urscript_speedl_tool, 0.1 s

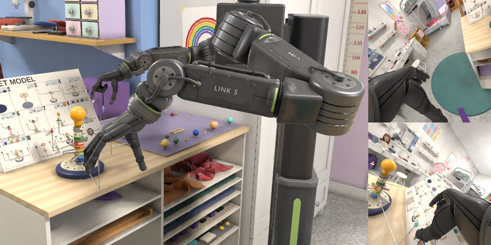R -285 338 1493, -28 93 -25, -89 -35 -30, 39, tips 13 4 104, 13 74 105, 5 37 62, -8 34 55, -18 33 50. L -124 309 777, 0 100 0, 100 0 3, 81, tips 13 10 103, 18 -89 104, 3 -90 105, -11 -90 102, -24 -88 86. Base. Camera 525, 1 27 96, 100 -2 0

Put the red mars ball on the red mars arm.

speedl(in_tool([-0.166, -0.139, 0.031, -0.16, -0.31, 0.52]), a=5) # right
rq_move(132) # right
set_thumb([0.000, 0.000, 0.000]) # right
set_index([0.000, 0.000, 0.000]) # right
set_middle([0.000, 0.000, 0.000]) # right
set_ring([0.000, 0.000, 0.000]) # right
set_little([0.000, 0.000, 0.000]) # right
speedl(in_tool([0.000, 0.000, 0.000, 0.00, 0.00, 0.00]), a=5) # left
rq_move(0) # left
set_thumb([0.000, 0.000, 0.000]) # left
set_index([0.000, 0.000, 0.000]) # left
set_middle([0.000, 0.000, 0.000]) # left
set_ring([0.000, 0.000, 0.000]) # left
set_little([0.000, 0.000, 0.000]) # left
set_base([0.000, 0.000, 0.00])
